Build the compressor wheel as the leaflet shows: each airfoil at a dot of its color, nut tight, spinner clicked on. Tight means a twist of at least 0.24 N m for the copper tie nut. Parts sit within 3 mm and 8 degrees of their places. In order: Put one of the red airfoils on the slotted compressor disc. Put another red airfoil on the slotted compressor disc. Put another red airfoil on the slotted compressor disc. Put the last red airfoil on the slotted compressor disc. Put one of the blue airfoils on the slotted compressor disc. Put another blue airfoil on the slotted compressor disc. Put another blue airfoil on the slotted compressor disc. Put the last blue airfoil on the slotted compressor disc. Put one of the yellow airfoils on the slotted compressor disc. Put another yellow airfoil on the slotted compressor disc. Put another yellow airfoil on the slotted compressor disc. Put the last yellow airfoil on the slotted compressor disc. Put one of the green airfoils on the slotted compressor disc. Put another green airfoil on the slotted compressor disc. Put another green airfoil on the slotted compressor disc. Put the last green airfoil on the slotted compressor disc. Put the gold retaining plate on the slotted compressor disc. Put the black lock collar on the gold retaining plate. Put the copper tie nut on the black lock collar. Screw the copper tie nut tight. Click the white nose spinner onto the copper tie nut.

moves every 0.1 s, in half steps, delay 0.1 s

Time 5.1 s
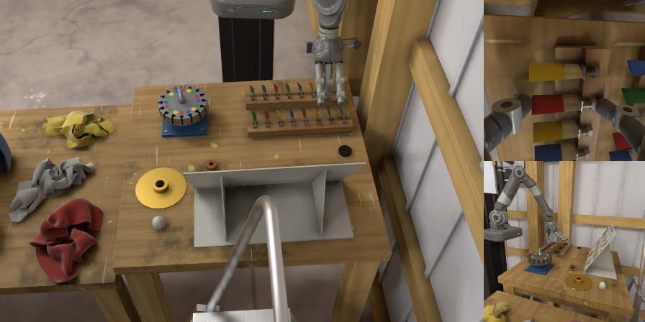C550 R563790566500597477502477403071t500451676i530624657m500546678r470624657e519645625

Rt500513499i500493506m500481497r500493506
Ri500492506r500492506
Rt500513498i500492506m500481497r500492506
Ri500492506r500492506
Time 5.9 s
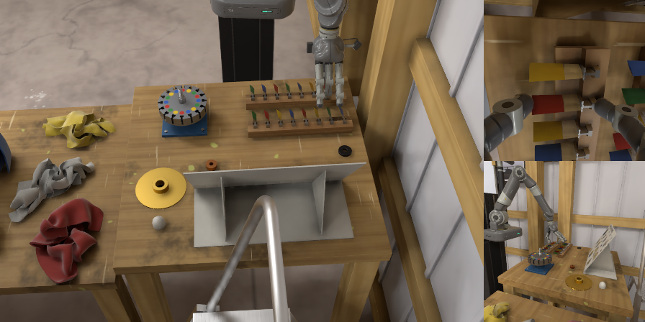C550 R563789566500598479502479402067t500453676i530606670m500544678r470606670e517646623

R500484498i500492504r500492504
R500480500
R500472500500502500500
R494456498500504500500i500496501r500496501
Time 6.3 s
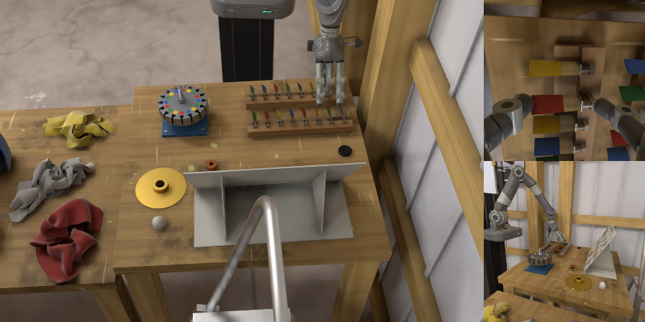C550 R563786566500598482502482402067t500453676i530598675m500544678r470598675e515644625

R487440493500510500500
R463436483500530500500
R438442471502552500500
R419450461502568500500
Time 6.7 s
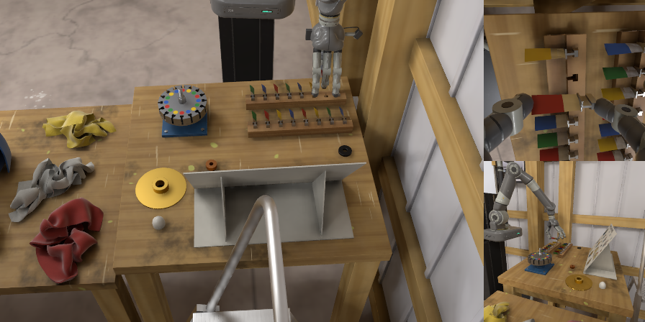C550 R555771562496598482479482404067t500453676i530594676m500544678r470594676e510640634

R407456456500576500500
R400472453500582502500
R396490451502584502500
R396500449502584502500
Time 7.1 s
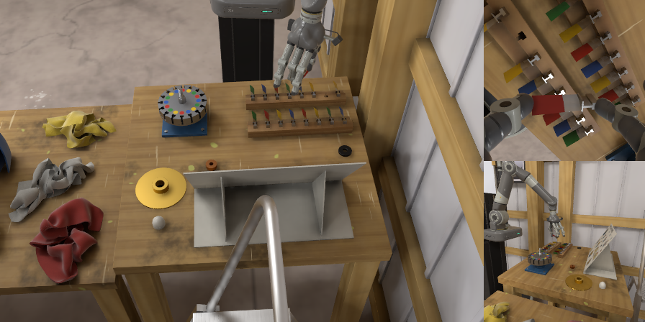C550 R536765554488598487433482428068t500453676i530594676m500545678r470594676e507640633

R396500449500584502500
R396500451498584502500
R396500451500584502500e482520454
R396500451500584502500
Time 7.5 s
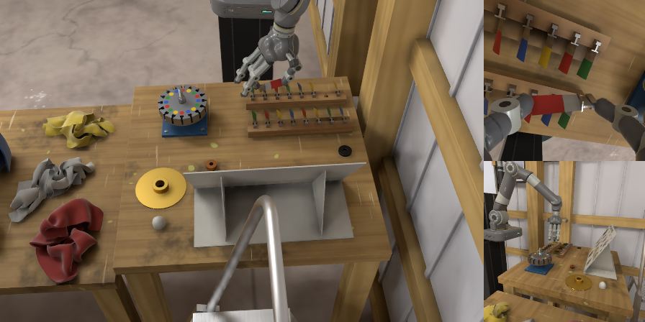C550 R513765543483598498403482484068t500453676i530594676m500545678r470594676e505644624

R394500451500584500500
R396500453500582500500
R396500451500582502500
R396502451500584502500
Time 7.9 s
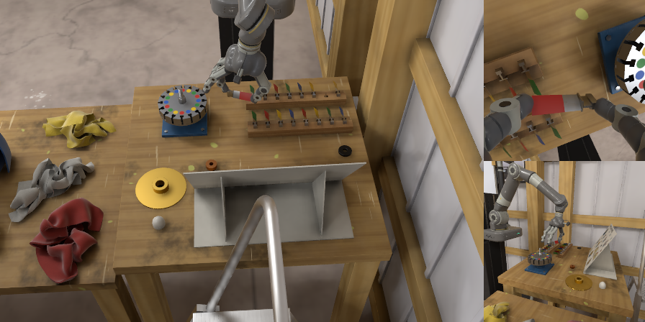C550 R490765533485598510413482547068t500453676i530594676m500545678r470594676e500651611

R396502453498582502500
R396502453498582502500
R397504455500580500500
R407508458500572500500
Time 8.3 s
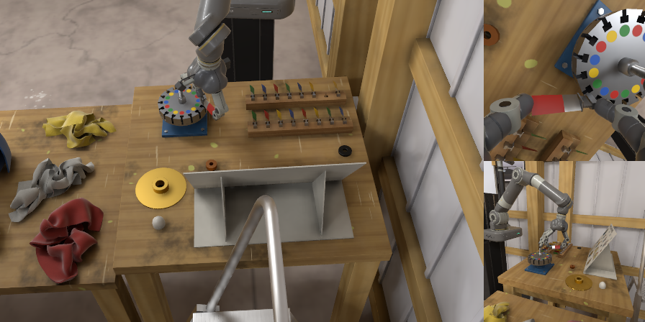C550 R467765523493598517460482590068t500453676i530594676m500545678r470594676e493662598

R421510465498560500500
R452518478498538500500e468532475
R477524490498516502500
R494518498498504502500
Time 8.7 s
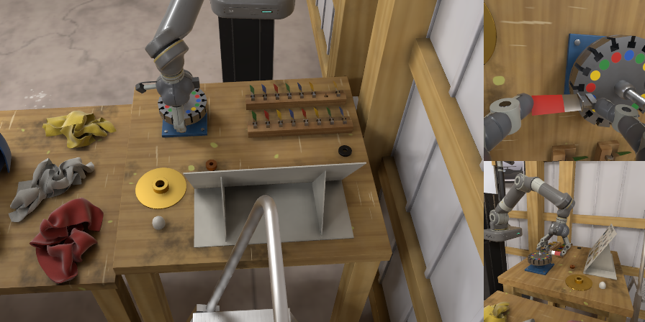C550 R452769516501598519497481598068t500453676i530594676m500545678r470594676e486670591

hold
R500498500500500500500
R500500500500500500500
hold
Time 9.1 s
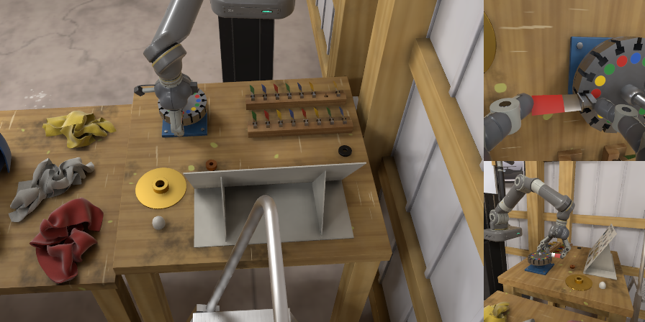C550 R452770516501598518498482598068t500453676i530594676m500545678r470594676e486670591

R502508502
R502518502502498500500
R500524500
R500522500502500500500
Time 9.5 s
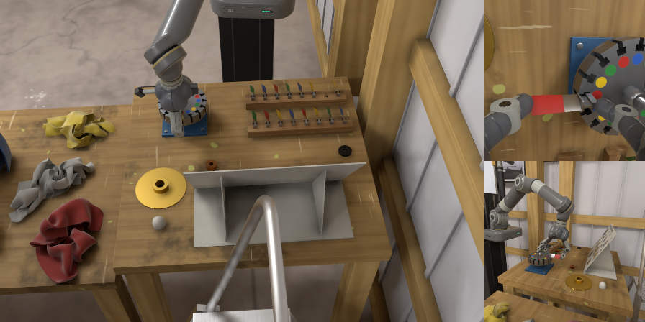C550 R452773516500598519497481598068t500453676i530594676m500545678r470594676e486672589

R500512500
hold
hold
hold
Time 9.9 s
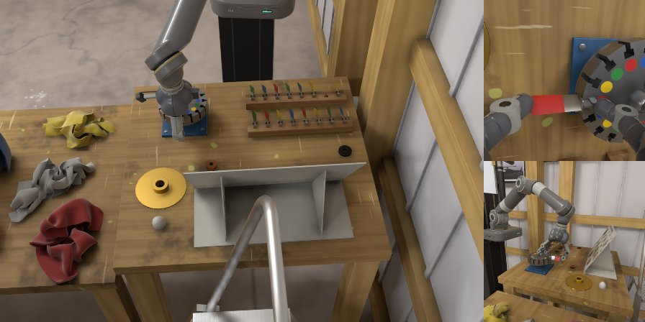C550 R452775516500598519498481598068t500453676i530594676m500545678r470594676e486673589

Rt500506500m500490499
Rt500501500m500499500
Rt500499500m500501500
Rt500498500m500503500
Rt500496501m500503500
Rt500489501i500509496m500509500r500509496
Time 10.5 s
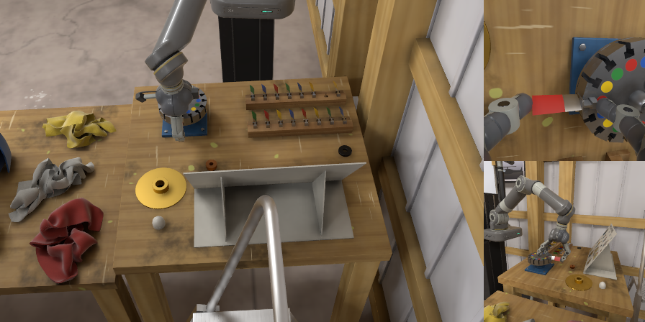C550 R452775516500598519497481598072t500452676i530594676m500547678r470594676e486673589

Rt500486501i500519490m500513500r500519490
Rt500487500
Rt500492499i500519488r500519488
Rt500497499i500513491r500513491
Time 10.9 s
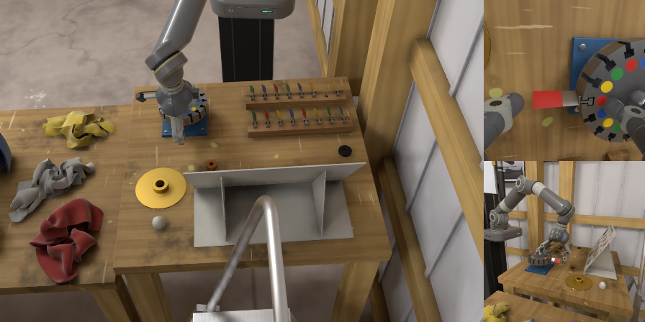C550 R452775516500598519497481598097t500439677i530611667m500559678r470611667e486673589

Rt500500499i500510492r500510492
Rr500505496
Ri500502498
Ri500504496r500503497
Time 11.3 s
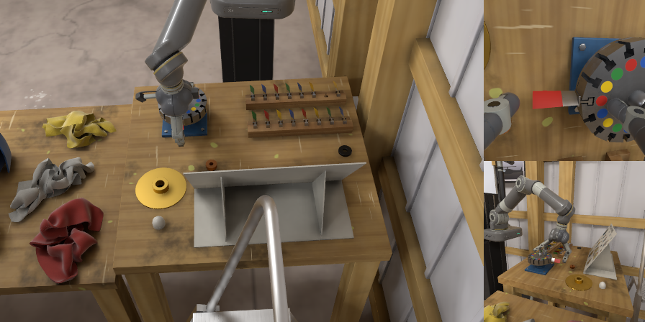C550 R452775516500598519497481598099t500437676i530621660m500560678r470622659e486673589

hold
hold
R504478498500496500500t500505500i500503497m500495500
R514460499500488500500
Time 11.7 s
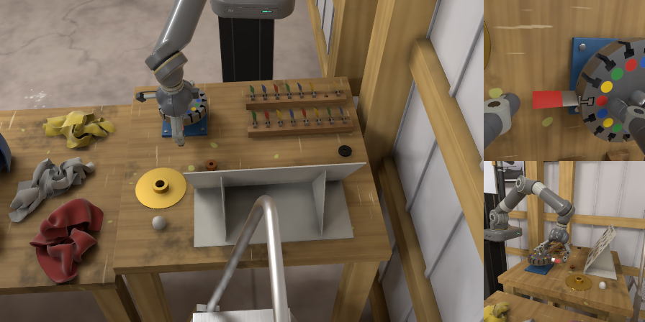C550 R453774516500598519496481598098t500438676i530622660m500560678r470624657e486672589

R540462505500464500500
R565478513502438500500m500496500
R585486517502420500500t500502500
R595488520502412500500t500497500m500499500
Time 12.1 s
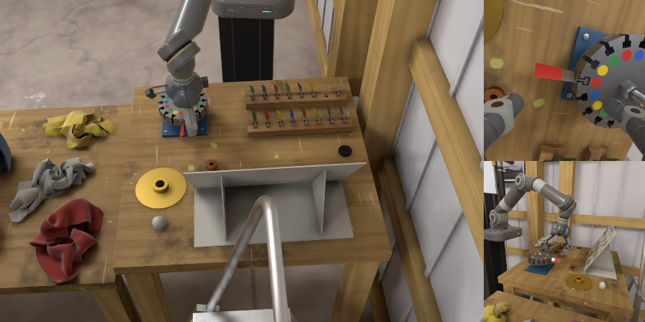C550 R463768518494598519463480591089t500442676i530621661m500555678r470625657e493664595

R596490522502410502500t500505500i500503498m500489499r500498502
R596494522500410502500t500502500i500504496m500499500r500501500e528458547
R596498522500410500500t500507500i500503497m500490499r500498501
R594500524500410500500t500501500i500502498m500504500r500500499
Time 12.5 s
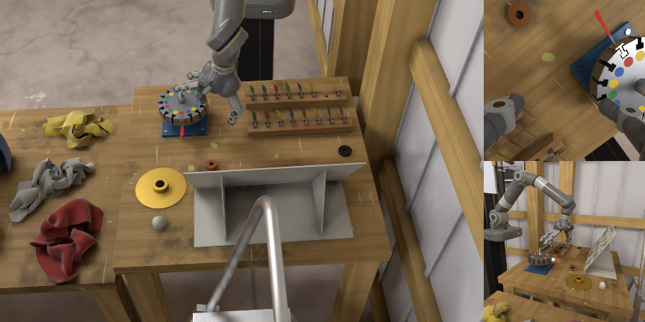C550 R484766522482598510413480545081t500444676i530623659m500549678r470625657e500655606

R596500524500410502500r500501499
R596500524500410502500t500499500i500501499r500503497
R594500524500408500500r500503497
R592500524500408500500r500504496
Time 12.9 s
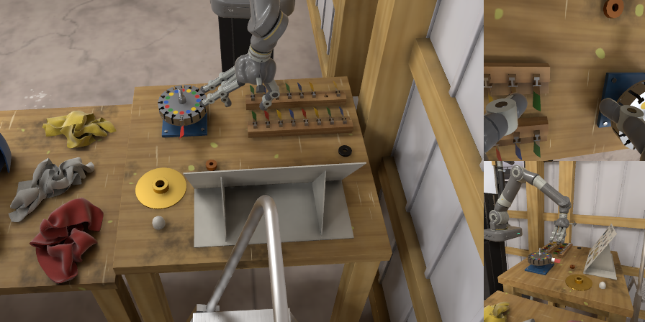C550 R505767527479598495405478478083t500445676i530624657m500552678r470621660e505648615

R592502524500410500500
R593508522500412500500r500505496
R589524521500412500500r500505496
R585540521498414498500
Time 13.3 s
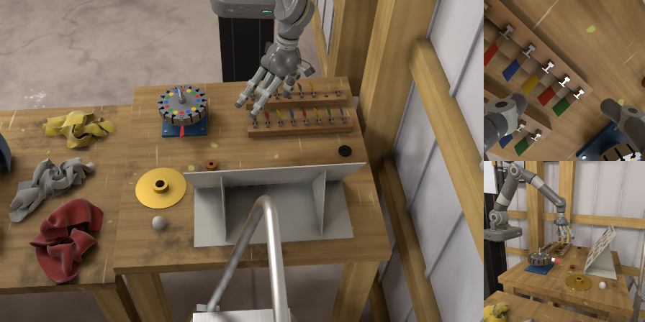C550 R526768532486597482443477421083t500445676i530625657m500552678r470622659e506645620

R581554519498420498500
R573562518500428498500e493518467
R549558512500452498500
R520546504500478498500
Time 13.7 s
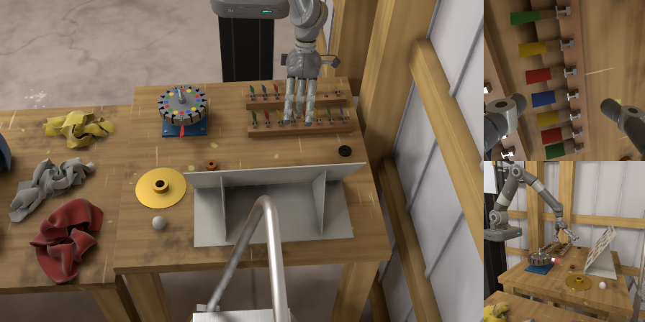C550 R543780536498597477497477403083t500445676i530625657m500552678r470623658e506649615

R506526501500492498500
R500508500
hold
hold
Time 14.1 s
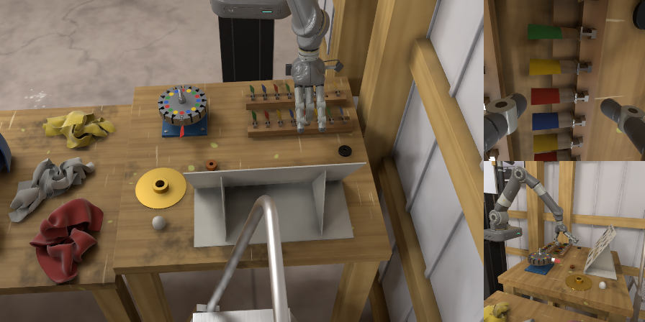C550 R545785536500597477503477403083t500445676i530625657m500552678r470623658e506650613

R500520502500502498500
R500536502500504498500t500504500m500496500
R498528500t500505500m500495500
R498510500m500495500
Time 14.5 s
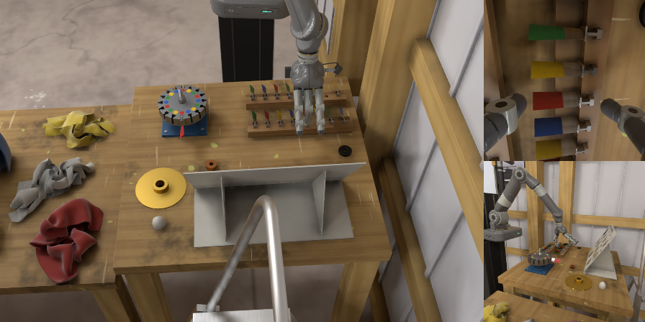C550 R545790536501597477501477403078t500447676i530625657m500550678r470623658e507652610

Rt500505500m500495500
Rt500505500m500495500
Rt500505500m500500501
Rt500505500
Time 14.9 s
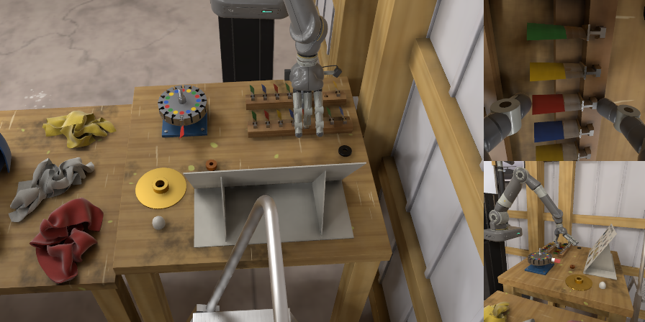C550 R545790536501597477501477403071t500452676i530625657m500547678r470623658e507652610

Rt500503499i500499501m500493499r500500499
Rt500507499i500494505m500484498r500497503
Rt500510498i500493506m500478496r500493506
Rt500511499i500492506m500480497r500492506
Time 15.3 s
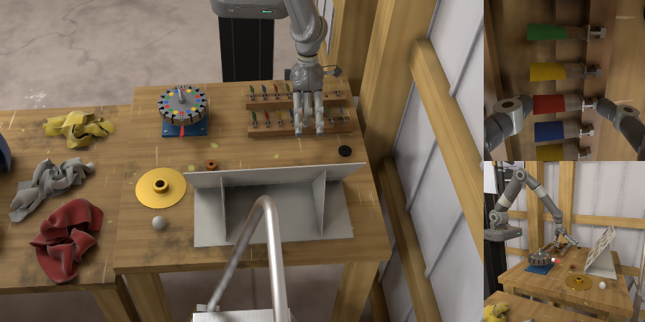C550 R545790536501597477501477403069t500453676i530622659m500546678r470620661e507652610

Rt500513498i500492506m500480496r500491507
Ri500492506r500493505
R500500500502500500500i500492505r500493505
R500496498506500500500i500492505r500496503
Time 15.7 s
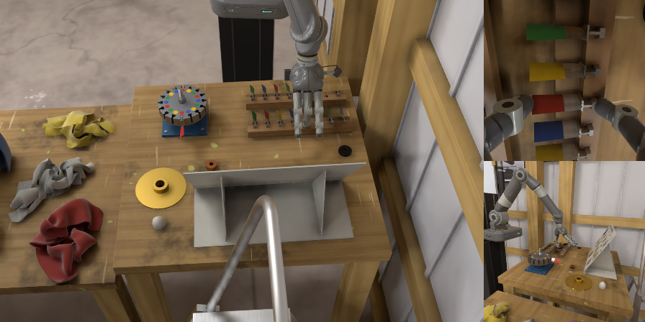C550 R545790536501597477501477403068t500453676i530613666m500545678r470611668e507652610

R498492498510502499500i500492505r500496502
R498488498508502499500i500492505r500499500
R500484498i500492505
R500480500i500491504
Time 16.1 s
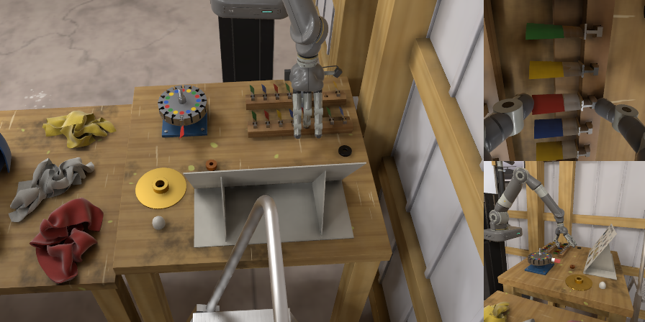C550 R545788536501598482500482402067t500453676i530603672m500545678r470603673e505652609

R498472500
R492454499500496500500
R484440499500492500500
R456434498500480500500
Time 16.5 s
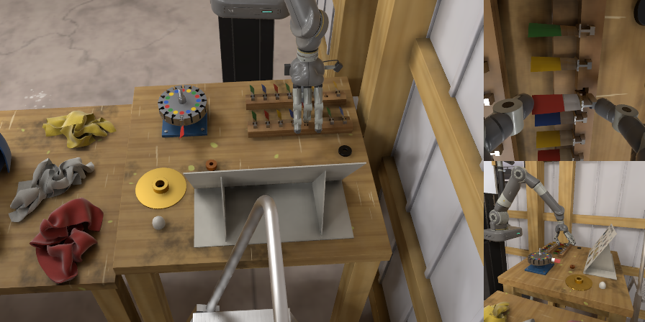C550 R544780536501598482502482402067t500453676i530595676m500545678r470602674e502648614

R426440496502464500500
R406450494502456500500
R398460495500452500500
R394474495500448500500
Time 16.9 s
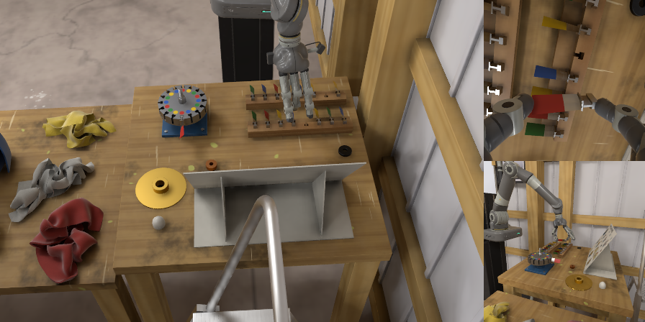C550 R527767535506598483529482406067t500453676i530595676m500545678r470602674e490644624

R388488495502448500500e431504510
R384498492502446500500
R382502492502444500500
R384500494502444500500
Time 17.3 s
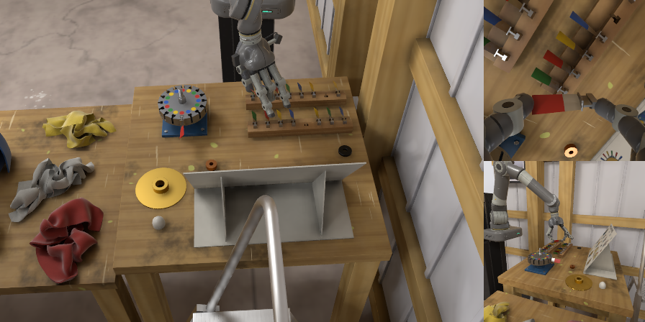C550 R502765534512598487565482426067t500453676i530595676m500545678r470602674e475646625

R382500492500442500500
R376502492500440500500
R378502494500442500500
R378500492500442502500
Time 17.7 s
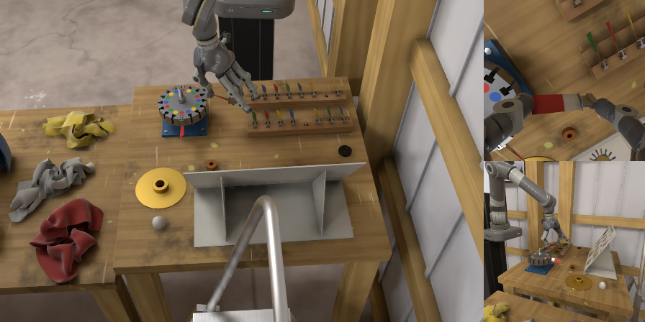C550 R472765533518598495592481467067t500453676i530595676m500545678r470602674e459652624

R380500492500440502500
R380502492500440502500
R382504492500442502500
R390506493502446502500
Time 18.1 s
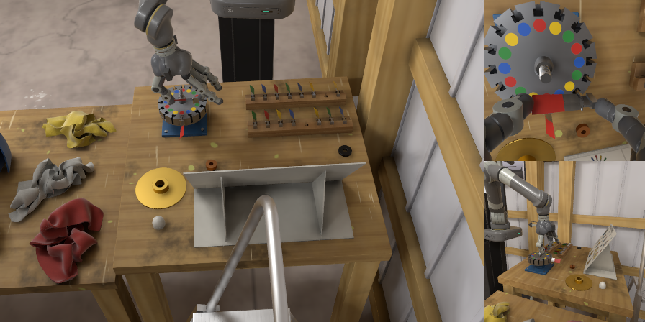C550 R449765531518598501598482506067t500453676i530595676m500545678r470602674e446662621

R402508494502452502500e460552477
R426514494500464502500
R458524497500480502500
R486522499500492502500
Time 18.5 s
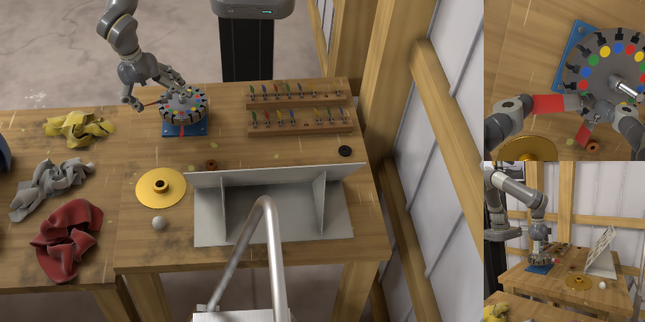C550 R429768531517598507591482537067t500453676i530595676m500545678r470602674e438672618

R500512498
hold
hold
hold
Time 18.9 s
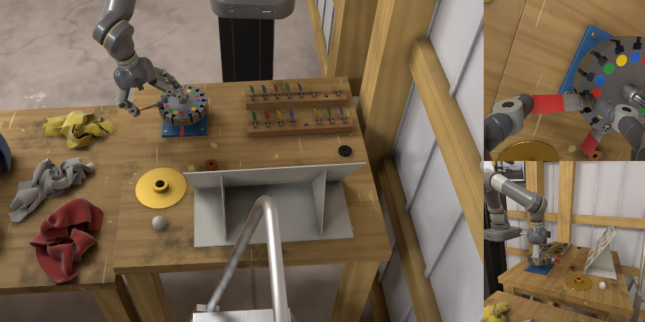C550 R429770531516598508591482538067t500453676i530595676m500545678r470602674e438672617

hold
R500508500
R500518500498498500500
R502522500
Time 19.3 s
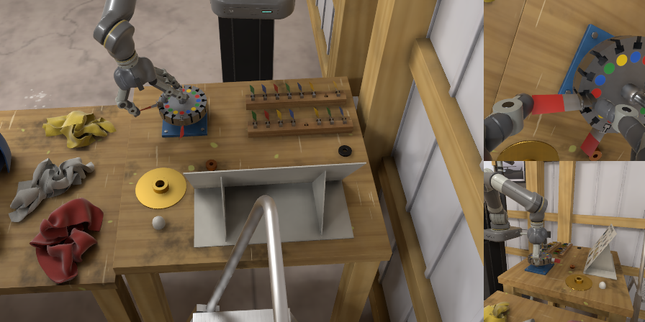C550 R429771530516598507591482539067t500453676i530595676m500545678r470602674e438673617

R502518500
R500510500
hold
R500500500
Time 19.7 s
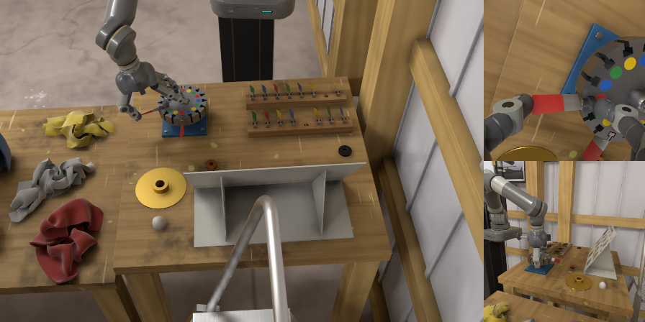C550 R429775530516598507590483539067t500453676i530595676m500545678r470602674e437674617

hold
Rt500509499m500485498r500505497
R500500500t500503500m500495500r500502499
Rt500499500m500501500r500501500
Rt500498500m500502500r500499500
Rt500497500m500503500
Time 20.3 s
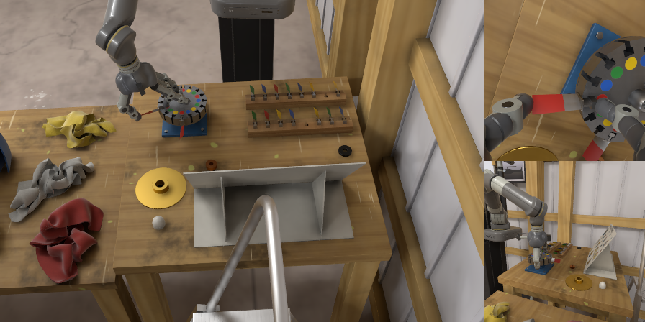C550 R429775530516598507590483539071t500452676i530595676m500547678r470602674e437674617

Rt500496500m500503500r500498501
Rt500496500i500510495m500503500r500505497
Ri500519489r500515491
Rr500515490
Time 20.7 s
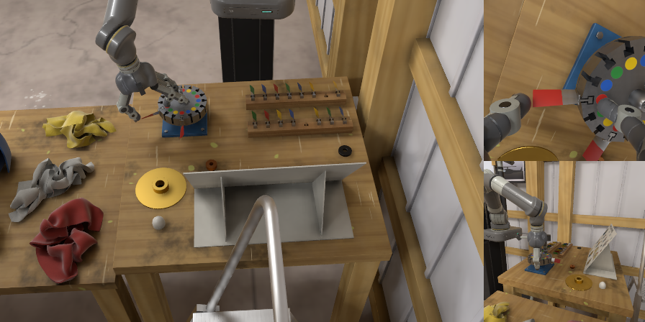C550 R429775530516598507590483539077t500449676i530603671m500549678r470606672e437674617

Ri500514491r500514490
Ri500510493r500512491
Ri500508494
Ri500507495r500505495
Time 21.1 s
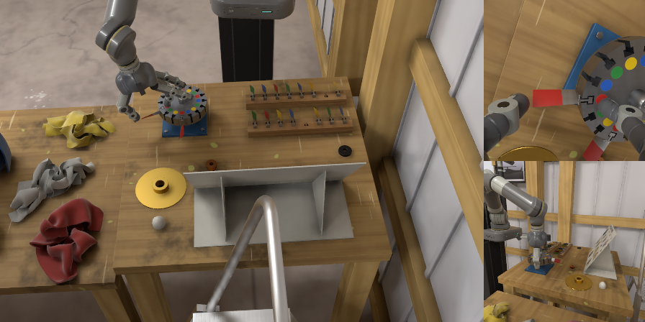C550 R429775530516598507590483539078t500448676i530618662m500550678r470621660e437674617

R500496500t500497500i500505496m500503500r500503497
R500478500500502500500i500504497r500504496
R506456499500506500500t500498500
R528444500500520500500i500501499
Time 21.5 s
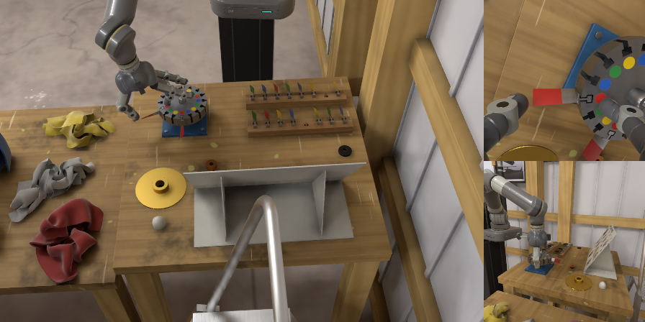C550 R429770530516598506591483537082t500446676i530625657m500552678r470621660e438672618

R556438503502536498500
R582436507502552498500
R598442508500562498500r500505496
R608460509500568498500
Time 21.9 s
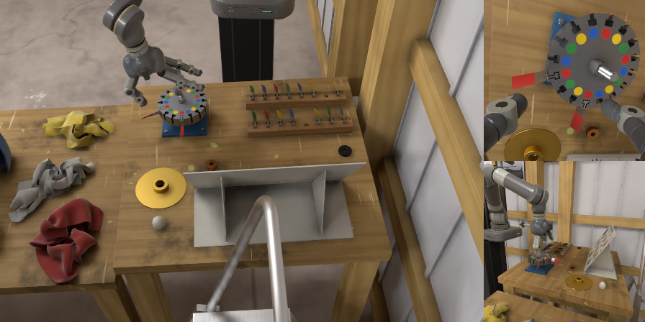C550 R443758531518598502598482507082t500446676i530624657m500552678r470622660e448659624

R612478507500572496500r500503497
R612492507498570496500e580444525
R612498509498570498500e593446522
R608500509498568498500e584458523
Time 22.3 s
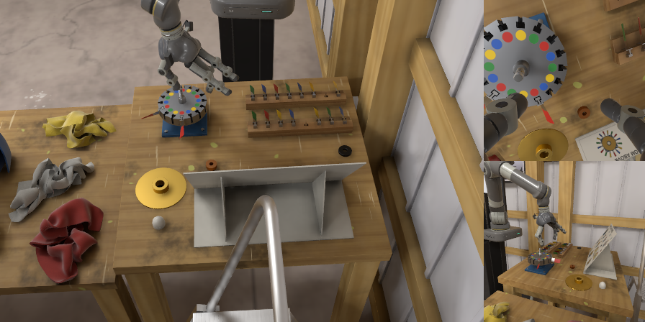C550 R471754532517598490584480449082t500446676i530625657m500552678r470625656e466647630

R604502507498566498500
R598508506498562498500
R592520506498556498500
R584532507498552498500
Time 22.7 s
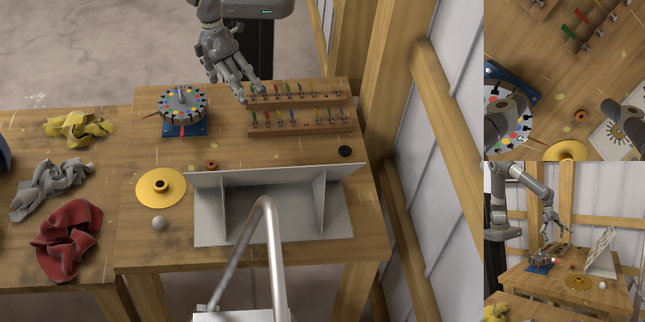C550 R490755533512598483555479419082t500446676i530625657m500552678r470625656e481641633

R576548506498548498500
R572564504498546500500
R568578504498542500500
R564586503498538500500
